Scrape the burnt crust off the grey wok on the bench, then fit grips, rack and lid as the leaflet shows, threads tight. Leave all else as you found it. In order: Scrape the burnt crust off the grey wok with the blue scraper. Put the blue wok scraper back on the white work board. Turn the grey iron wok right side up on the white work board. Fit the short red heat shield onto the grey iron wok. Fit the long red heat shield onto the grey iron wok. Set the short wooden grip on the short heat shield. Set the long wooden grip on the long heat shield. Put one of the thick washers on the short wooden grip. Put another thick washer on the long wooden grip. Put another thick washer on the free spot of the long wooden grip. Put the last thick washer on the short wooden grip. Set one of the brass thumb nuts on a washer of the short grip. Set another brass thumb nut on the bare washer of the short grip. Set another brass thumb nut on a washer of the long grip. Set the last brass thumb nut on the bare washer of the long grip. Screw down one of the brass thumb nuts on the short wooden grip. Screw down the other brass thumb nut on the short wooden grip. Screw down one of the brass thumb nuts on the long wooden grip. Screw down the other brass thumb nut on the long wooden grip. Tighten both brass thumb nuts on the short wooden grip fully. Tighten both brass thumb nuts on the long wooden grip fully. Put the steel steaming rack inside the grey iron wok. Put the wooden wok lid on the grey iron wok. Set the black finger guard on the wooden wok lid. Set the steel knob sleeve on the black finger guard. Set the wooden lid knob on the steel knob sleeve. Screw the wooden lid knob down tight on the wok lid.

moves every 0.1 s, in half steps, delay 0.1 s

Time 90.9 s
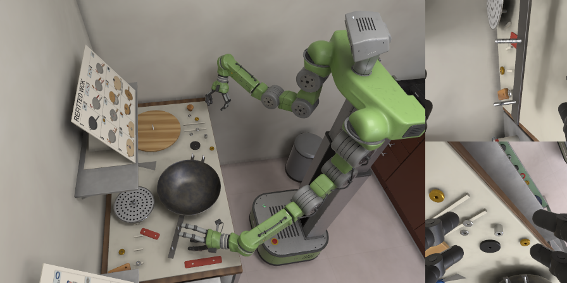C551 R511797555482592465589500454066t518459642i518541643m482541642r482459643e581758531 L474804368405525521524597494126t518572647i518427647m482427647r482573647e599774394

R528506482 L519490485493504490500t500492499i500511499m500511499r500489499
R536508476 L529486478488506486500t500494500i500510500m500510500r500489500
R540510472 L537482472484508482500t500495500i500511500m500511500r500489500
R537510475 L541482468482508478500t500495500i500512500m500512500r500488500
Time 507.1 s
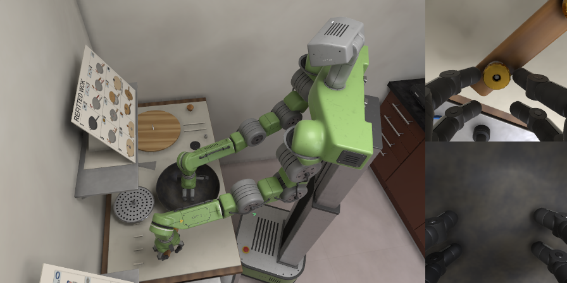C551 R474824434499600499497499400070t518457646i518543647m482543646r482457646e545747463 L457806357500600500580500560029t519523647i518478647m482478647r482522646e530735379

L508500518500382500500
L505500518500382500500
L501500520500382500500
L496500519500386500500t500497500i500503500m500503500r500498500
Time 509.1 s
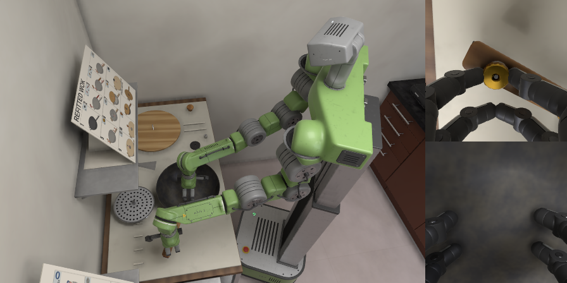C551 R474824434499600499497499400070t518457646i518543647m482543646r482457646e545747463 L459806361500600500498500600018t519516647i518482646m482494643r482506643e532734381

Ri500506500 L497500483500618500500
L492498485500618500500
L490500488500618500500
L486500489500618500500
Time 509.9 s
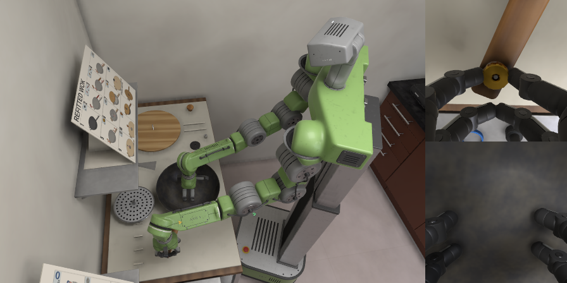C551 R474824434499600500497500400070t518457646i518543646m482543646r482457646e545747463 L454806356501600500600499493018t519516647i518482646m482494643r482506643e527739378

L483498509500620500500
L486500512501618501500
Ri500505501 L486500515501618501500
L489500517500618500500
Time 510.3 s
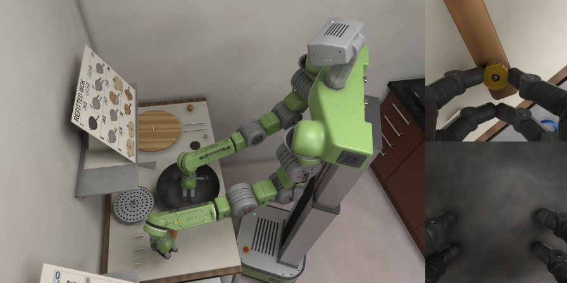C551 R474824434498600500497500400071t518457646i518544646m482543647r482457647e545747463 L451806357500600500562500422018t518516647i518482646m482494643r482506643e525742378

Ri500504501 L494500519500618500500
L498500520500618500500
Rm500500499 L502500521501618501500
Rr500493501 L505500521501618501500
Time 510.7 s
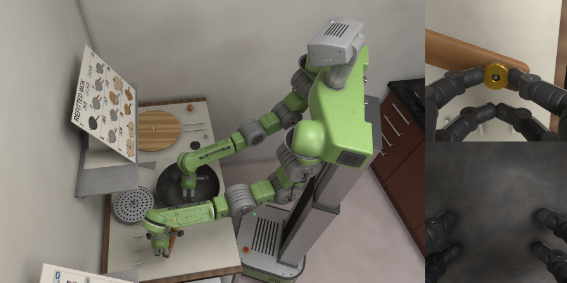C551 R474824434498600500497500400071t518457646i518544646m482543647r482457647e545747463 L450806361500600500484500401018t518516647i518483646m482494643r482506643e524745380

Ri500503502 L509500520500618500500
L512500517500618500500
L513500512500608500500t500492497i500510497m500505498r500495498
R510528507i500503501 L513500509500590500500t500501500i500501500m500501500r500499500
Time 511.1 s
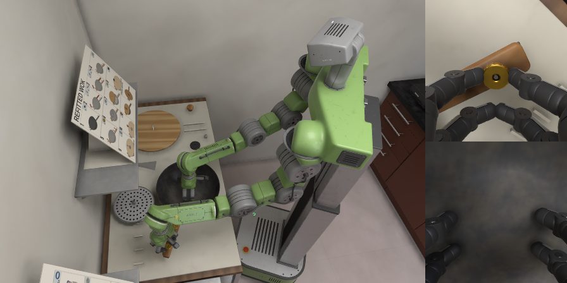C551 R474824434499600499497499400071t518457646i518544647m482543646r482456647e545747463 L451806364500600500423500437018t519516647i518483646m482494643r482506643e526748381

Rm500500501 L510500507500562500500i500499500m500499500r500501500
Lt500501500i500498500m500498500r500502500
L499500501500492500500t500501500i500498500m500498500r500502500
Ri500502501 L493500499500460500500t500502500i500497500m500497500r500503500
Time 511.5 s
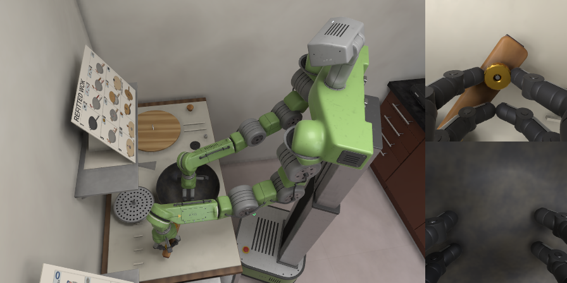C551 R474824434499600500497499400071t518457646i518544647m482543647r482456647e545747463 L453806364500600500406500465023t519520647i518481646m482492643r482508643e528750382

Rr500494501 L490500496500428500500t500504500i500496500m500490502r500509502
L487500491500402500500t500503499i500497500m500489502r500511502
L487500488500388500500t500501499i500499500m500490502r500510502
Ri500502500 L488498486500384500500r500506502
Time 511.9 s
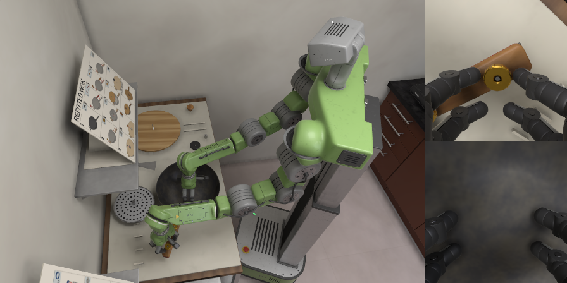C551 R474824434499600499497499400070t518457646i518544647m482543647r482456647e545747463 L451806363500600500444500417030t519523647i518477647m482482645r482518645e526747381

Rr500495500 L495500485500382500500m500496501r500504501
L497500483500382500500r500502501
Rr500495501 L501500484500382500500
L504498484500382500500
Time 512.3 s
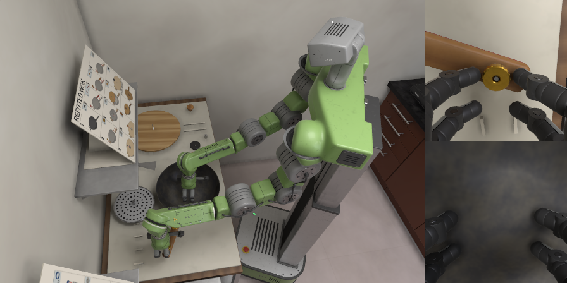C551 R474824434499600499497499400070t518457646i518544646m482543647r482456646e545747463 L450806359500600500523500403029t519523646i518477647m482478646r482522646e524743379

Rr500496501 L509500487500382500500
Ri500501501 L512500487500382500500
Rr500496502 L515500490499382499500
Rt500500501m500501500 L515500492499382499500
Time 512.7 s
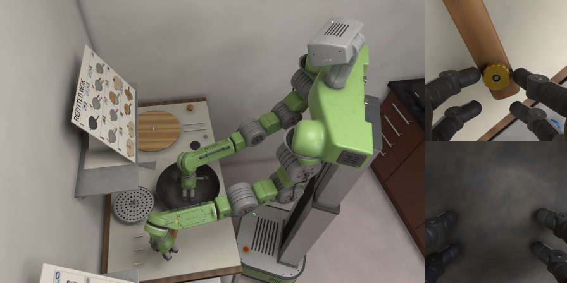C551 R474824434499600499497499400070t518457646i518544646m482543647r482456646e545747463 L453806356500600500588500452029t519523646i518477647m482478646r482522647e526740378

L516498498500382500500
Rr500497502 L518500501500384500500
L517500505500382500500
Rt500499500 L517500508500382500500
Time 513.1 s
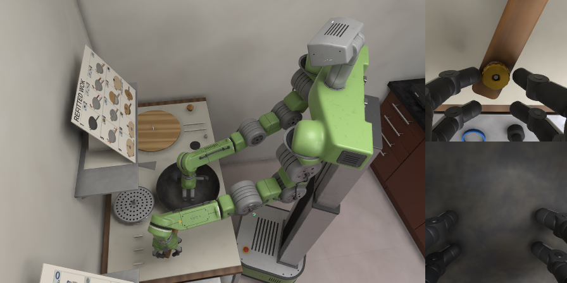C551 R474824434499600500497500400070t518458647i518544646m482543647r482456647e545746463 L456806356500600500595500532029t519523646i518477647m482478646r482522647e529736379

Ri500500502 L514500511500382500500
Rr500497501 L512500514500382500500
L509500517500382500500
Ri500500501 L506500520500384500500
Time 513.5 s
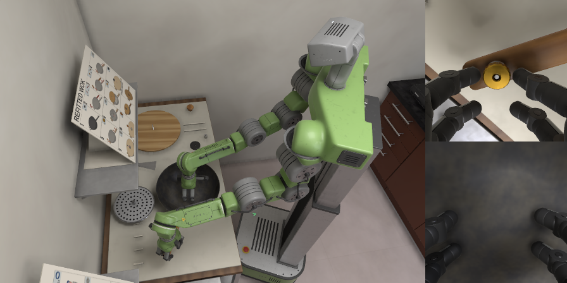C551 R474824434499600499497499400071t518457647i518544647m482543647r482456647e545746463 L459806358500600500540500592029t519523646i518477647m482478646r482522647e532733380

Rm500499500 L503500520500382500500
L499500518500382500500
Ri500499501r500498501 L496500516500392500500t500495500i500505500m500505500r500494500
Rt500500499 L492498514500410500500t500490500i500511500m500510500r500490500
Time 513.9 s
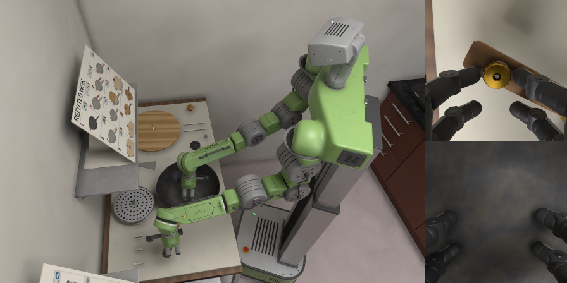C551 R474824434499600499497499400071t518457647i518544647m482543647r482456647e545746463 L459806362500600500461500592027t519521646i518478647m482479646r482521647e532732381

L495500511500438500500t500497499i500505499m500505499r500495499
L497500506500470500500t500494497i500510496m500509496r500491496
Lt500490495i500517492m500513494r500486493e501550501
Rt500500501 Lt500488495i500518492m500513494r500486493e501552501
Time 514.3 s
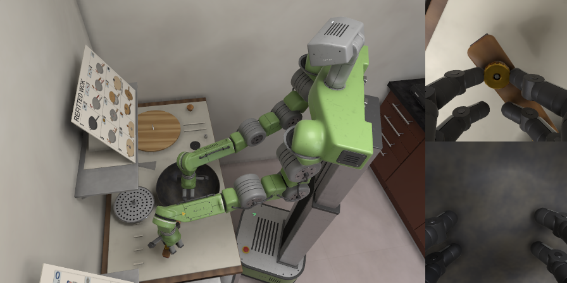C551 R474824434499600499497499400071t518457646i518544647m482543647r482456646e545747463 L458806363500600500437500578019t518518646i518483646m482491643r482509643e532732382

Lt500486495i500519492m500510496r500489496e501550501
Rr500499502 Lr500493498
Ri500498501
L501498499500514500500r500493497
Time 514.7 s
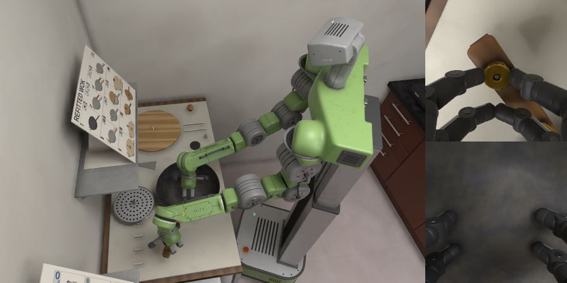C551 R474824434499600500497499400071t518457647i518544647m482543647r482456647e545746463 L458806363500600500438500578018t518517646i518483646m482493642r482505642e532732382

L501498496500540500500
Rr500499501 L503498491500572500500
L504498487500598500500
L502498486500612500500
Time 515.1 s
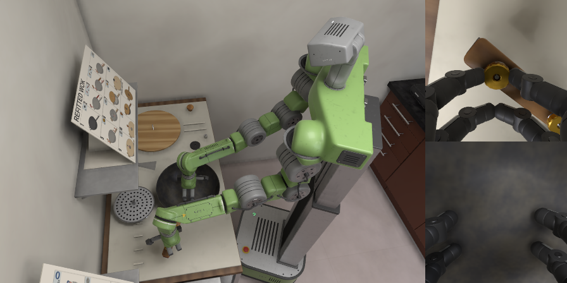C551 R474824434499600500497500400071t518457647i518544647m482543647r482456647e545746463 L459806361500600501478499597018t519517646i518483646m482493642r482505642e532733381

Rr500500501 L498498484500616500500
Rt500500499 L495498485500618500500
L491498486499618501500
Ri500497501 L488498489499618501500
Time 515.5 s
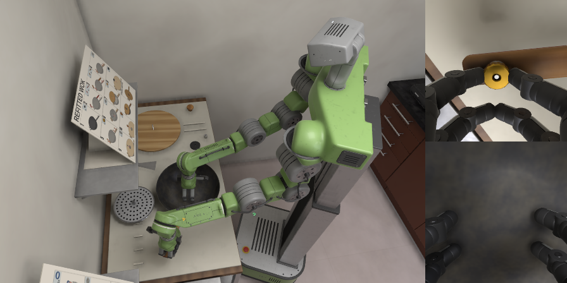C551 R474824434499600499497499400071t518457646i518544647m482543647r482456646e545746463 L458806358500600501548499588018t519517646i518483646m482493642r482505642e532735380

L486498492500618500500
L484500493500620500500
Rt500500501r500501502 L483500498500620500500
L483498501500618500500
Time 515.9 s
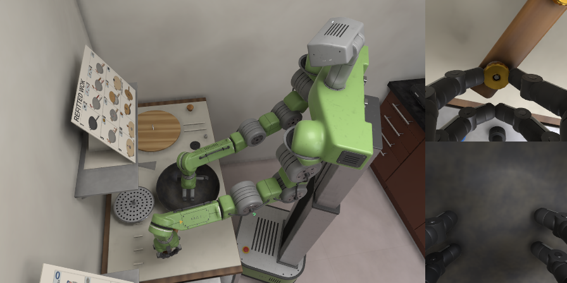C551 R474824434499600499497499400071t518457646i518543647m482543647r482456646e545747463 L455806356500600500597500524018t519517646i518483646m482493642r482505642e529738379

Ri500497500 L482498505500618500500
L483500509500618500500
Rr500502501 L486500512500618500500
L489500514500618500500
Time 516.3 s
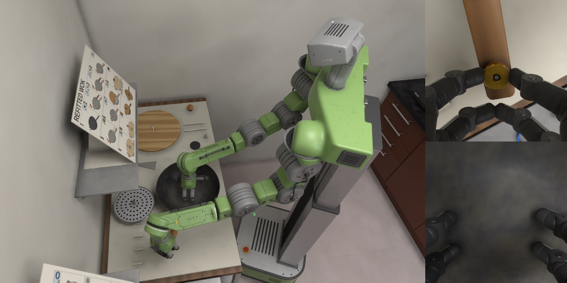C551 R474824434499600500497500400071t518457647i518544646m482543647r482456647e545747463 L452806357500600500583500444018t519517646i518483646m482493642r482505642e526741378

Rt500500499i500496501 L489500517500618500500
L494498519500618500500
Rm500501500 L498498520501618499500
L501500520501618499500
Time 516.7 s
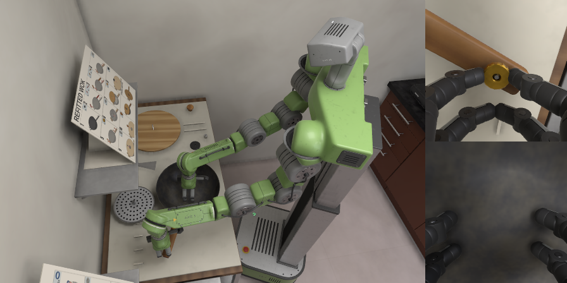C551 R474824434499600500497500400071t518457646i518544646m482543647r482456646e545747463 L450806360500600500505500400018t519517646i518483646m482493642r482505642e524744379

L503500520500618500500
L508498518500618500500
Ri500495501r500503501 L513500515500618500500
L513500512500608500500t500494498i500510497m500504499r500496499
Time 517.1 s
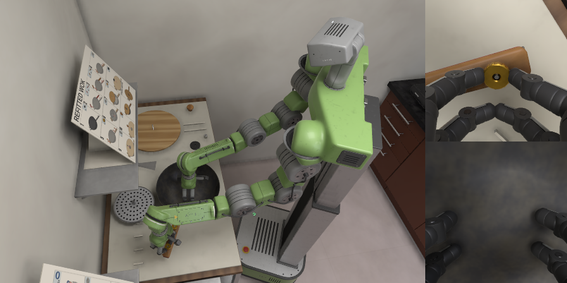C551 R474824434499600500497500400071t518457646i518544646m482543646r482456646e545747463 L451806363500600500437500422018t519517646i518483646m482493642r482505642e525747381

L512498508500590500500t500501500i500501500m500501500r500499500
Rt500500501r500503502 L509498505500560500500i500499500m500499500r500501500
Ri500494502 L503500503500528500500t500501500i500499500m500499500r500502500
L499500501501494499500t500502500i500498500m500498500r500502500
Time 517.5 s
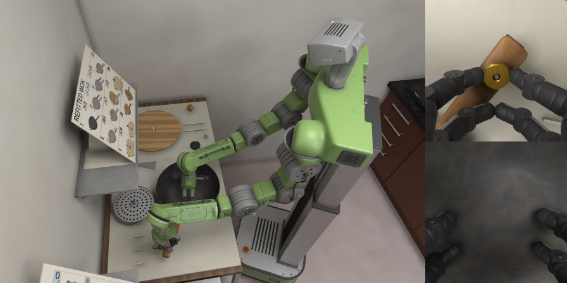C551 R474824434499600500497500400071t518457647i518544646m482543647r482457646e545747463 L453806365500600500405500468022t519519646i518481646m482492643r482507643e528750382

Rm500499500 L493500499501460499500t500502500i500497500m500497500r500503500
Ri500494501 L490500496500428500500t500503500r500503500
L488500492499402501500t500501500m500492502r500509502
L488500489500388500500t500501500i500499500m500491503r500511503
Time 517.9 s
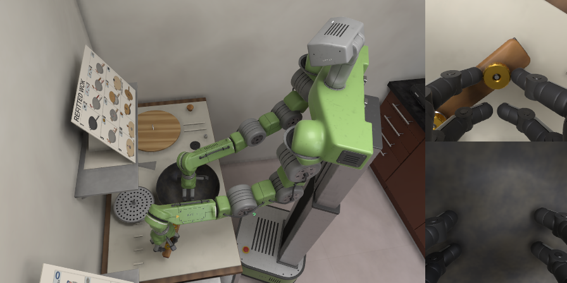C551 R474824434499600499497499400071t518457647i518544647m482543647r482456647e545746463 L451806364500600500422500438027t519522646i518479646m482489643r482510643e526749381

L491500486500384500500i500499500m500491503r500510503
Rr500504501 L494500483499382499500m500494502
L497500483499382499500r500504501
Ri500494500 L499498483500382500500
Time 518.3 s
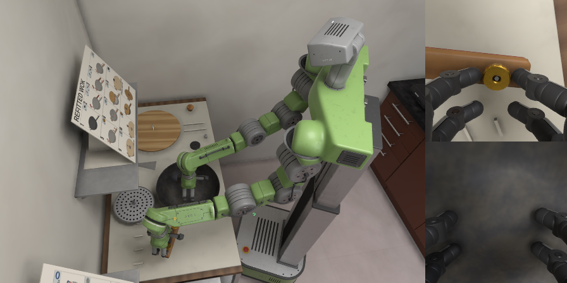C551 R474824434499600499497499400071t518457647i518544647m482543647r482456647e545746463 L450806360500600500503500400028t519522646i518478646m482479646r482521646e524743379

L505500483500382500500m500499500
L508500486500382500500m500499500
Ri500493500r500504501 L511500488500382500500
L514500491500382500500
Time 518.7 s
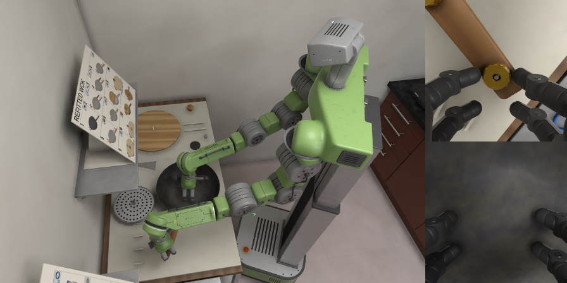C551 R474824434499600500497500400071t518457647i518544646m482543647r482456647e545746463 L451806357500600501569500427028t519522646i518478646m482478646r482522646e524741378

Rt500500499r500505501 L517500494499382499500
Ri500493501 L518500498499382499500
L518498501500382500500
L519500504500382500500
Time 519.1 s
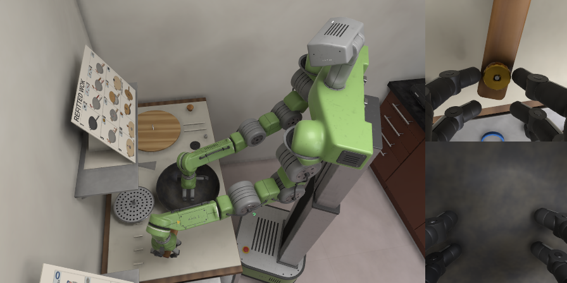C551 R474824434499600500497500400071t518457646i518544646m482543646r482456646e545747463 L455806356500600500599500512028t519522646i518478646m482478646r482522646e528737378

L516500507499382499500
Rt500500501 L513500512499382499500
L513500515500384500500
Ri500492501 L509500517500384500500
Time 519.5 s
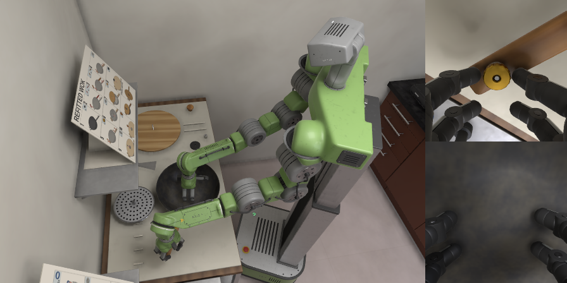C551 R474824434499600500497500400071t518457647i518544646m482543646r482456646e545747463 L458806358500600500558500581028t519522646i518478646m482478646r482522646e531734380

Rr500505501 L506500517500382500500
L502498518500382500500
L501500520500382500500
Rr500506501 L496500519499392499500t500495500i500505500m500505500r500495500
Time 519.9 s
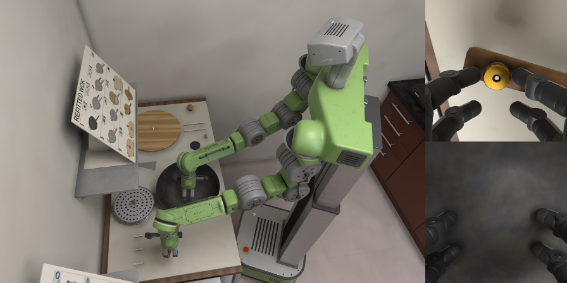C551 R474824434499600500497500400071t518457647i518544647m482543646r482456646e545746463 L459806361500600500490500599028t519522646i518478646m482478646r482522646e532732381

Rt500501499 L495500514499410499500t500490500i500510500m500510500r500490500
L495500509500438500500t500497499i500506498m500505498r500494498
L499500504500470500500t500493497i500512496m500511496r500489496
Lt500488494i500519492m500515493r500485493
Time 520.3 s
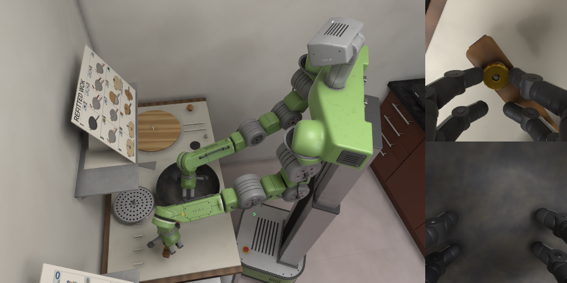C551 R474824434499600499497499400070t518458646i518544647m482543646r482457646e545746463 L458806363500600500438500579021t519518647i518482647m482485645r482514645e531732381

L499500501500500500500m500514494
Ri500491500 Lt500486495i500519492m500510496r500490496
L500500500500514500500r500492497
L503500497500542500500m500507497
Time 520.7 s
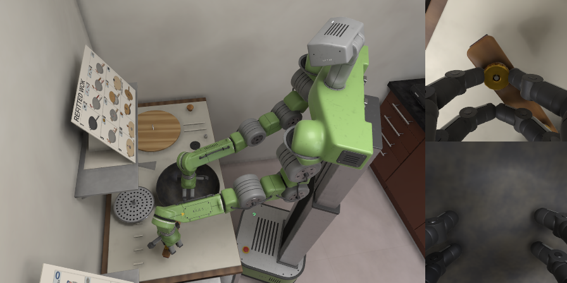C551 R474824434499600500496499400070t518458646i518543646m482543646r482457646e545747463 L458806363500600500438500578018t519517646i518483646m482494642r482506642e531732381

Rt500499501i500492501 L504500493500572500500
Ri500492501 L505500489500598500500
L502500486500612500500
L499500483500618500500
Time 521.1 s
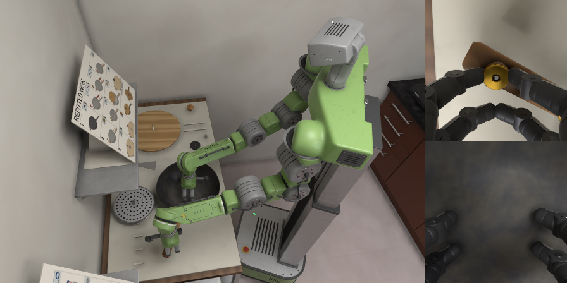C551 R474824434499600500496500400070t518457647i518543646m482543647r482456646e545747463 L459806361500600500488500599018t519517646i518483646m482494642r482506642e532733381

Rr500507502 L495500485500618500500
L491500486500618500500
L490500488500618500500
Rr500507501 L486500489500618500500
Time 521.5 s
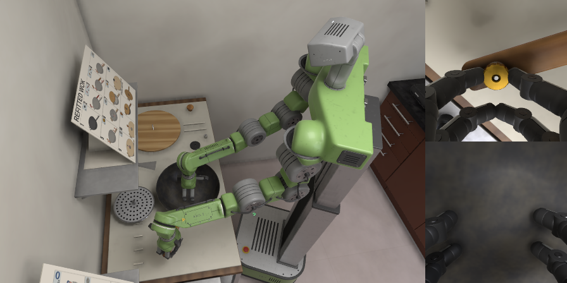C551 R474824434499600500496500400070t518457647i518543647m482543647r482457647e545746463 L457806357500600500572500569018t519517646i518483646m482494642r482506642e531737379

Ri500493501 L484500493500618500500
L481500496500618500500
L480500501500618500500
L482500505500618500500
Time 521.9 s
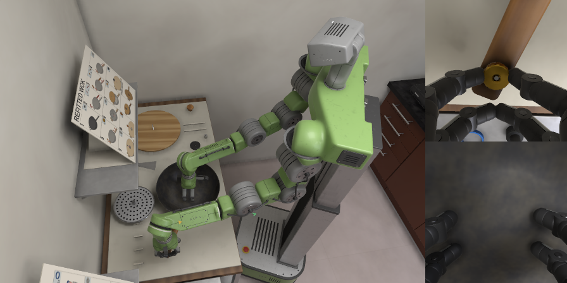C551 R474824434499600500496500400070t518457647i518543647m482543647r482457647e545747463 L454806356500600500600500493018t519517646i518483646m482494642r482506642e527740378

L483500509500618500500
L485500510500618500500
L486500515500618500500
Rr500507500 L489500517500618500500
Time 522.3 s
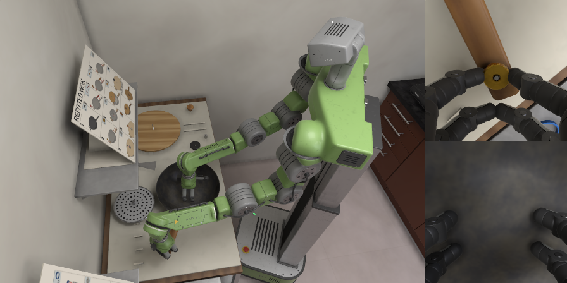C551 R474824434499600500496500400070t518457647i518543647m482543647r482457647e545747463 L451807357500600500570500429018t519517646i518483646m482494642r482506642e525741378

L494500519500618500500
L496500519500618500500
L501500520500618500500
Ri500494500 L503502520500618500500
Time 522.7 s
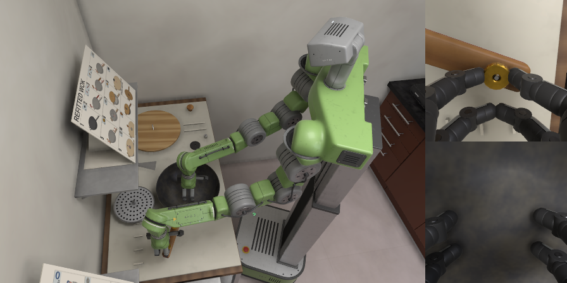C551 R474824434499600499496499400070t518457647i518543647m482543647r482457646e545746463 L450807361500600500494500400018t519517646i518483646m482494642r482506642e524744379

L508500518501618499500
Rr500507501 L512500517501618499500
L512500514500608500500t500493498i500510497m500504499r500496499
L510500510500590500500t499500500i500501500m500501500r500499500
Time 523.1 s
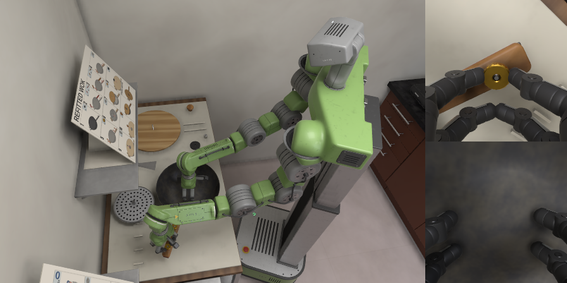C551 R474824434499600500496500400070t518457647i518543646m482543646r482457646e545746463 L452807364500600500417500444018t519517646i518483646m482494642r482506642e526749381

Rt500500499m500501500 L509500505500562500500t500501500i500499500m500499500r500501500
Lt500501500i500499500m500499500r500502500
L500502500500492500500t500502500i500498500m500498500r500502500
Ri500493501 L494500497500460500500t500503500i500498500m500497500r500503500
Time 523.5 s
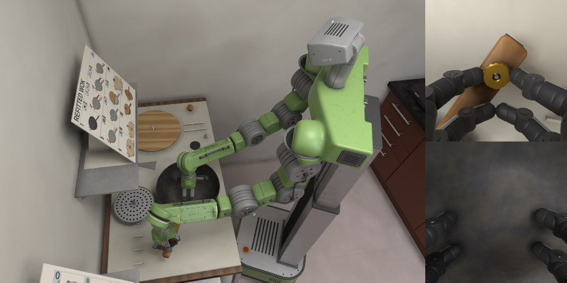C551 R474824434499600500496500400070t518457646i518543646m482543646r482457646e545747463 L453807365500600500406500465023t519519647i518481647m482492643r482508643e527750382

Rt500500501 L490500496500428500500t500503500i500497500m500496500r500503500
L488500492500402500500i500498500m500492502r500508502
L488500489500388500500m500491503r500510503
L491500486500384500500m500491503r500509503
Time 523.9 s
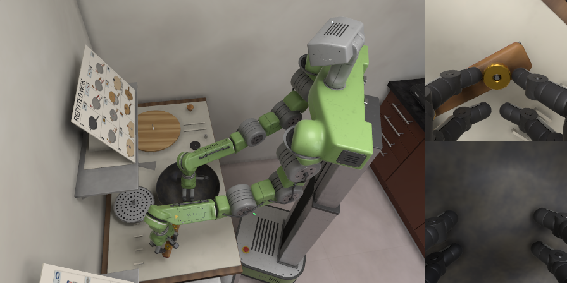C551 R474824434499600500496500400070t518457647i518543646m482543646r482457646e545746463 L451807363500600500444500417028t519522647i518478647m482485645r482515645e525747381

L494498483500382500500m500494502r500506502
L497498483500382500500m500496501r500504501
L499498483500382500500
L507500484499382499500
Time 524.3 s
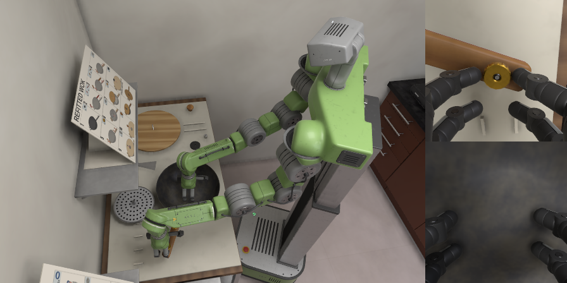C551 R474824434499600500496500400070t518457647i518543646m482543646r482457646e545746463 L450807359500600500523500403028t519522647i518478647m482479646r482522646e524743379

L508500486500382500500i500499500m500499500
L511500488500382500500
L514500491500382500500
L517500494499382499500
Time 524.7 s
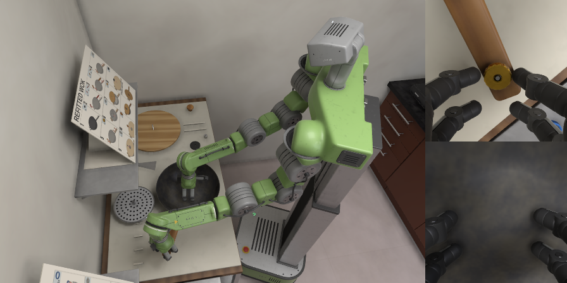C551 R474824434499600500496500400070t518457647i518543646m482543646r482457646e545746463 L452807357500600501582500443029t519522647i518477647m482478646r482522647e525740378

Ri500493502r500507502 L517500497499382499500
L517500499500384500500
L519500504500384500500
Ri500494501 L517500508500382500500
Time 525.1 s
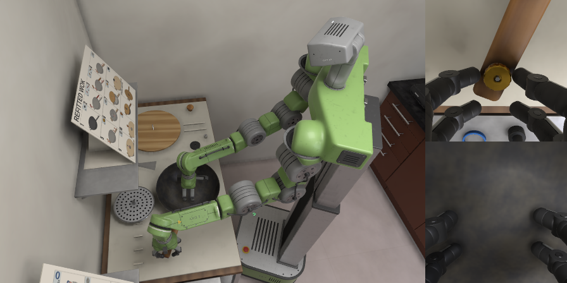C551 R474824434499600499496499400070t518457647i518543647m482543646r482457647e545746463 L456807356500600500595500532029t519522647i518477647m482478646r482522647e529736379

Rr500507501 L514500511499382499500
L512500514499382499500
Ri500494500 L509500517500382500500
L506500520500382500500
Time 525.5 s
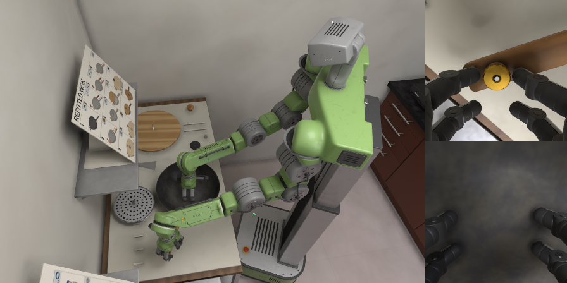C551 R474824434499600500496499400070t518457647i518543647m482543646r482457647e545746463 L458807359500600500540500592029t519522647i518477647m482478646r482522647e531733380

L503500520500382500500
Ri500494500r500507500 L499500518500382500500
L496500516500392500500t500495500i500506500m500505500r500495500
L495500514500410500500i500511500m500510500r500490500
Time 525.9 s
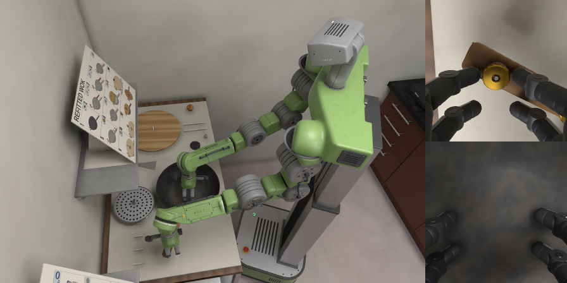C551 R474824434499600500496500400070t518457647i518543646m482543646r482457646e545747463 L458807362500600500461500592027t519521647i518478647m482479646r482521647e532732381

L496500510500438500500t500495500i500505500m500505500r500495500
L497500506500470500500t500499500i500500499m500505500r500495500
Lt500496499i500506498m500503499r500496499
Lt500491497i500515495m500511496r500489496e501552501
